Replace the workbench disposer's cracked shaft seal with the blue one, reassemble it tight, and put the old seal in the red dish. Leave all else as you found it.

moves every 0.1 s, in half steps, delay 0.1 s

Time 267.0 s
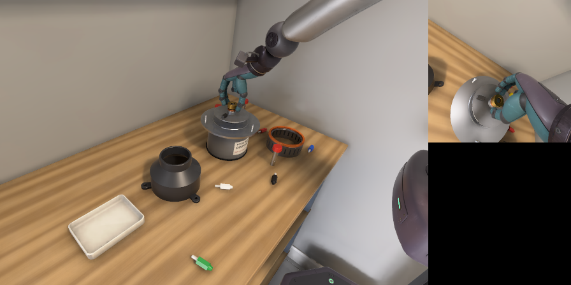C536 R520579411501600500430501572037t515520624i523573625m507573625r490540566l478540559e585470343

R499494498501414502500
R499494498501408502500
R498496499499394502500
R500496500499380502500
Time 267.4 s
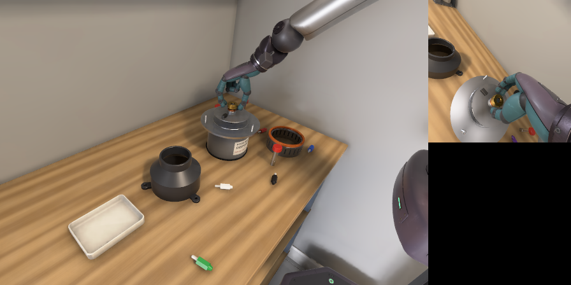C536 R520579411501600500404501529037t515520624i523573625m507573625r490540566l479539559e597470362

R500496500499370502500
R502498499499366502500
R501500498498366501500
R504500499500366500500e442592565
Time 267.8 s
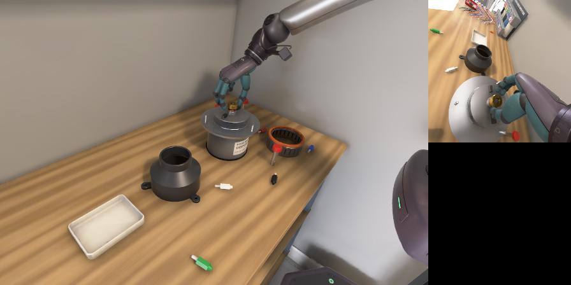C536 R519578411500600501410500455037t515520624i523573625m507573625r490540566l479539559e600480379

R504500499500366500500
R503500497500366500500
R501500498499366498500
R501500498499376498500
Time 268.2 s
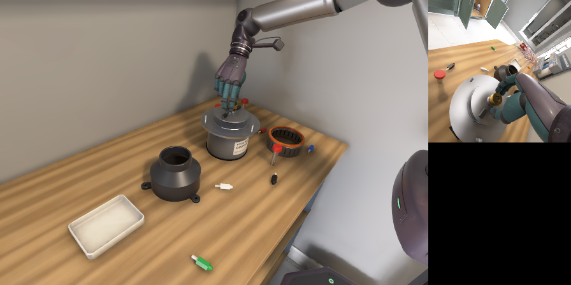C536 R519579412499600501471501404037t515520624i523573625m507573625r490540566l479539559e589496389

R501498498499416498500
hold
R503498497499488498500
hold
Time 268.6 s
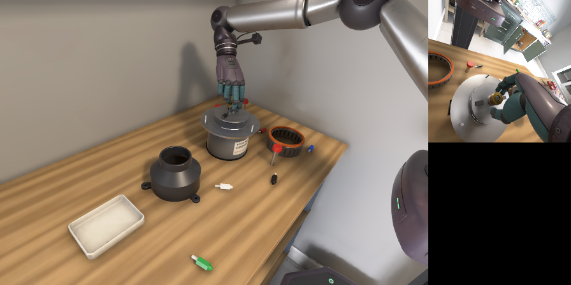C536 R519579411499600501527501404037t515520624i523573625m507573625r490540566l479539559e579506389

hold
Rt500506500i500493500m500493500
R501498498500502500500t500511500i500488500m500488500
R503498497t500511500i500488500m500488500
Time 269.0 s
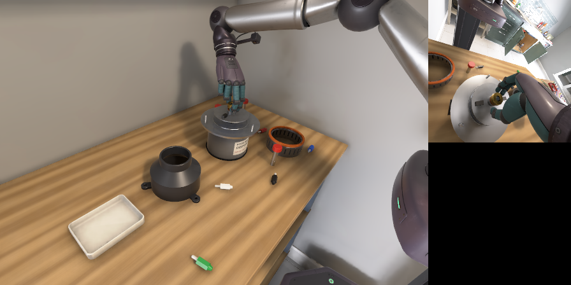C536 R519579411500600500528500404035t515521624i524572625m507572625r490540566l479539559e578506389

R504498499500506500500t500509500i500499500m500494500
R504500501500514500500t500502499i499496499m500498499
R504500501500528500500t501510496i499493497m499496497r500500498l500501499
R506500498501562502500t502516494i499488496m499491495r500500497l501500497
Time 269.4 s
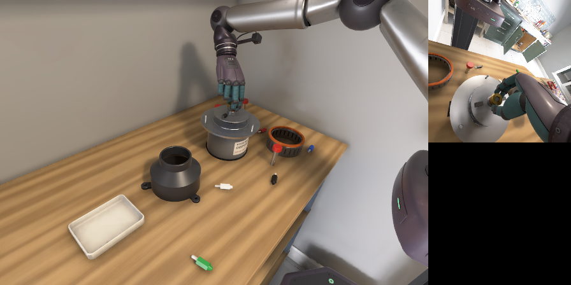C536 R519579411500600500524500403022t515528625i524567626m507564626r490540566l479539559e579506389

R506498498501596502500t503519494i499488497m499491496
R506498498501620502500i498489497r500500497l501500497e576418489
R504498499498630501500r500500497
R504498499498632501500t506519494l500500498
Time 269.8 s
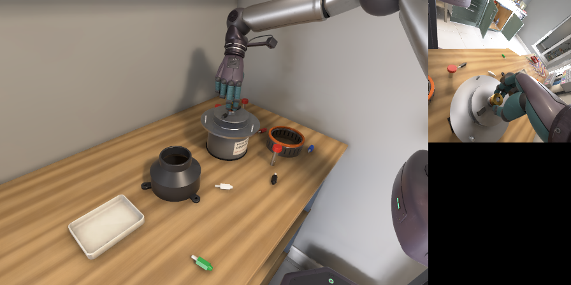C536 R520579411500600501475501403020t513528624i524564625m506562625r490540563l479539556e589496389

R503498497499632502500r500500497l500500498
R503498497501632502500
R503498495500630500500r500501497l500501498
R503498495500630500500
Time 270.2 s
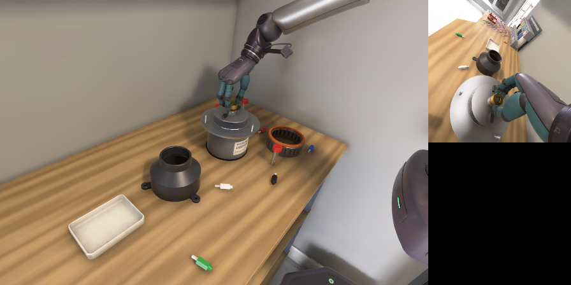C536 R520579411500600500413500451020t513528624i524564625m506562625r490540559l479539554e600481380

R503500495500628500500
R503500495502612499500t506519494r500501498l500501499
R503500495502594499500
R500500494502582501500
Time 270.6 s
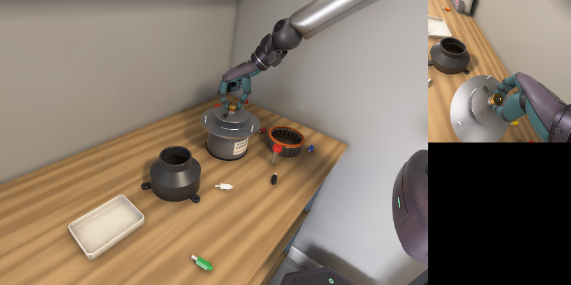C536 R520579412501600500403501526020t513529624i524564625m506562625r490541557l479540552e599471364

R500500494501576502500t506519494r499502499l500501499e424498390
R498500494500574500500e414510384
R498500494500572500500
R498500494502572499500e406540376
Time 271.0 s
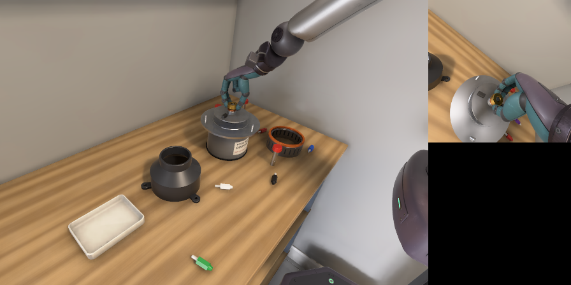C536 R520579411500600499427500568020t514529624i524564625m506562625r490543556l478542551e587470346

R499500496502578499500
R499500496501588498500
R497498497501600498500e388616370
R497498497502614499500
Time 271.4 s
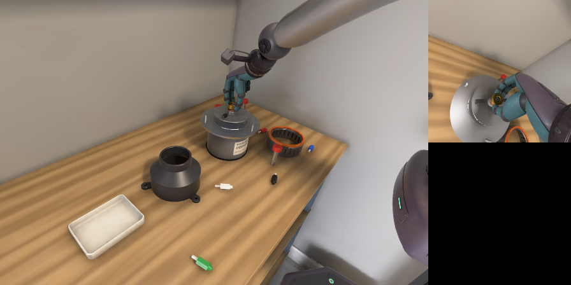C536 R521579411500600499467501594020t514528624i524564625m506562624r490543556l478542551e570479323

R495498497502624499500
R496498499502628499500
R496498499502630499500t507519495i498489497m500493498
R498498499502630499500
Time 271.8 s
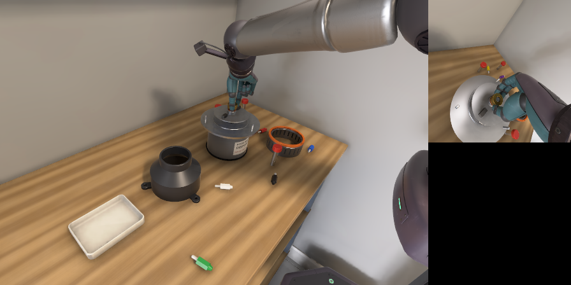C536 R521579411499600499538501592020t514528624i524564625m506562625r490543556l478542551e553502310

R498500501500630500500
R498500501500630500500
R499500502498614501500
R501500502498572499500
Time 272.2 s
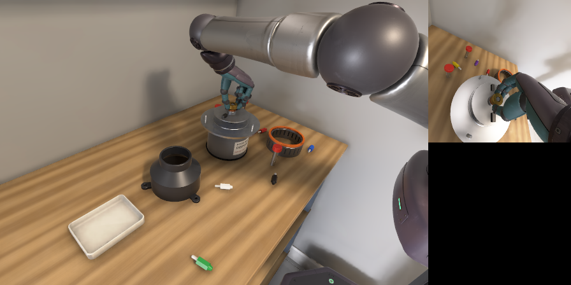C536 R520579411499600501593500536020t514529624i524565626m506563625r490543556l478542551e545516325

Ri498487496
R502500501500508500500
hold
hold
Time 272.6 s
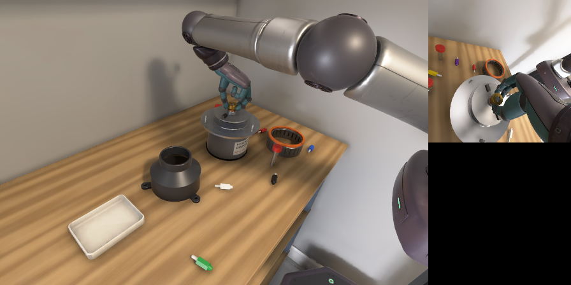C536 R520579410500600500600500506020t515529624i523565626m506562625r490543556l478542551e544520335

R501500504498494501500t503511497i499492498m500496498
R501500504498482501500t500502500i500499500m500499500
R501500504501446502500t500498500i500502500m500502500e500490442
R501500502501406502500t500496500i500504500m500504500
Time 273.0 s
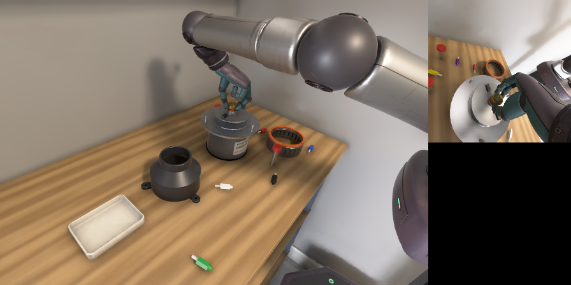C536 R520579411500600500600500509021t515528624i523566626m505563625r490543556l478542551e544519334

R500498500502378499500t501493499i500507499m500509499r500499501l500499501
R502496499502368499500t500492500i500507499m501509499r500499502l500500503
R504496499501366498500t500495500i500504499r500498506l501498505
R504498499502366499500t500499500i500501500m501502500r500499504l501499503
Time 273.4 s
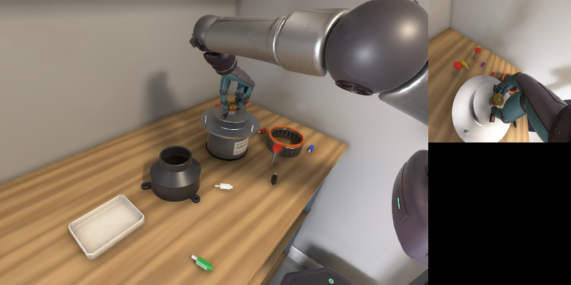C536 R520580411499600500575501567035t515522624i523572625m505571625r490542557l478541552e547512316

R503498497502366499500r500499506l501498505
R503500497502368499500r500499505
R504500499502380499500l501499504
R504500499502392499500r500500502
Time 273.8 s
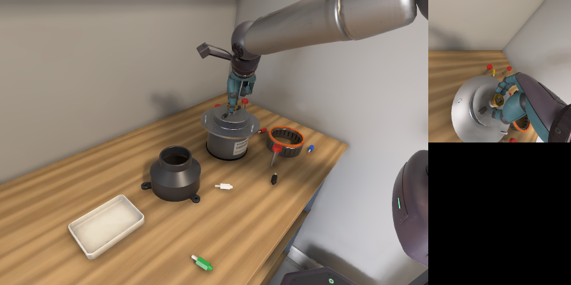C536 R520580411500600499502501600038t515521624i523573625m506574625r490540563l478539558e560491313

R501498498502404501500r500500501e608406631
R499496498501414502500e606430632
R499494498501422502500e599452627
R500494500501428502500e593470621
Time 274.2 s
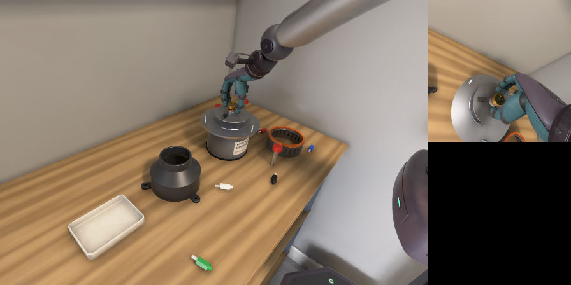C536 R520580411501600499444501583038t515521624i523573625m506573625r490540566l479539560e578473335

R502494499501426502500e590484615
R502494499501420502500e583500613
R502494499501414502500
R500494500499404504500
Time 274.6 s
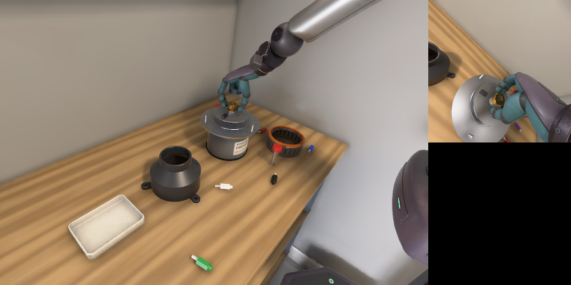C536 R520580411501600500413501550038t515521624i523573625m506573625r490540566l479539560e593469355

R500494500499390502500
R500496500499376502500e522554602
R500496500499370502500
R502498499499366502500
